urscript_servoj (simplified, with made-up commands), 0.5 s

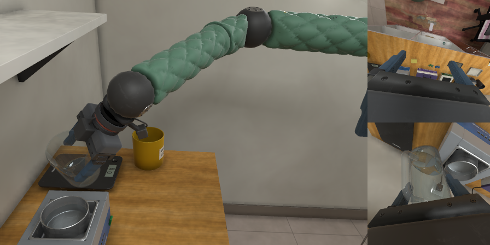R joints 92 14 -100 72 57 -67 30, 1044 48 208, 62 -7 -78, -47 76 -44, 85. L joints 121 66 -101 123 110 -98 57, 604 331 432, 0 0 -100, 0 100 0, 110. Torso joints 764. Camera 821 561 576, -2 -89 -46, -100 -1 5
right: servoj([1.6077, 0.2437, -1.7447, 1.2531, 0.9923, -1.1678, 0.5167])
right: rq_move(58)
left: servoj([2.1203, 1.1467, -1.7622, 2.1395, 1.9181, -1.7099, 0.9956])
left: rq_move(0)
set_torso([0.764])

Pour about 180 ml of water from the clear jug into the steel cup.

right: servoj([1.5901, 0.3607, -1.7241, 1.3943, 0.9881, -1.1024, 0.5564])
right: rq_move(81)
left: servoj([2.1198, 1.1467, -1.7627, 2.1416, 1.9170, -1.7092, 0.9981])
set_torso([0.765])
